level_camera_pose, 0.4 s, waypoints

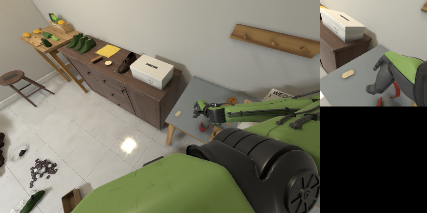R 218 588 331, -18 98 7, 23 -3 97, 34, tips 15 13 124, 15 81 125, 6 43 74, -10 40 66. Base. Head -22 58. Camera 694, 0 85 53, 100 0 0
R554647333482598507523497597034t500500500i500500500m500500500r500500500 B500500500 E500500

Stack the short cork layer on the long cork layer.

R554666333482598507523497597035
